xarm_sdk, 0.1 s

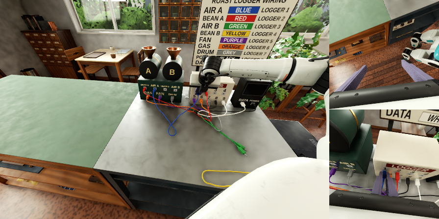R 555 -492 946, 49 -37 -79, -61 -79 -1, 12. L 328 392 1021, 16 -20 -97, -77 -64 0, 128. Base. Head -29 40. Camera 145 -42 1302, 67 -37 -64, -49 -87 0
right.set_servo_cartesian([554.6, -492.2, 946.0, -179.6, -38.0, -38.0])
right.set_gripper_position(78)
left.set_servo_cartesian([327.8, 391.8, 1020.8, 179.9, -15.0, -50.3])
left.set_gripper_position(850)
base.move(0.0, 0.0, 0.0)
head.move(-29.0, 40.1)

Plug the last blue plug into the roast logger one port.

right.set_servo_cartesian([553.1, -491.3, 947.0, -179.7, -37.9, -38.2])
right.set_gripper_position(0)
left.set_servo_cartesian([327.3, 392.2, 1020.7, 179.9, -15.0, -50.3])
base.move(-0.1, 0.1, 0.0)
